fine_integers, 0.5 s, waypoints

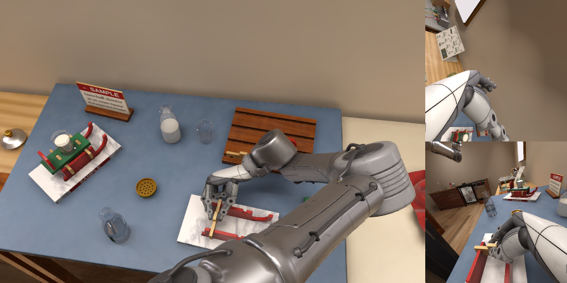R 414 -286 73, -67 30 -68, 43 90 -2, 3, tips 17 40 135, 26 58 136, 6 60 135, -11 46 60. L 551 348 654, 58 -80 -17, -72 -60 35, 104, tips 9 10 133, 25 -112 135, 6 -113 135, -11 -113 131. Camera 28 -282 996, 55 -2 -83, -11 -99 -5
41412,-28650,7260,-5268,-22701,-1990,296,1668,3958,13472,2645,5785,13606,643,5965,13516,-1102,4641,6029,55106,34831,65411,18595,-5501,13007,10370,877,987,13310,2492,-11248,13484,647,-11252,13532,-1140,-11326,13128

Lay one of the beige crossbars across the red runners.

41431,-28629,6799,-5278,-22712,-1978,0,1720,4911,13164,2498,5230,13404,645,5612,13314,-1098,4561,6096,55120,34822,65406,18585,-5511,13017,10370,877,987,13310,2492,-11248,13484,647,-11252,13532,-1140,-11326,13128
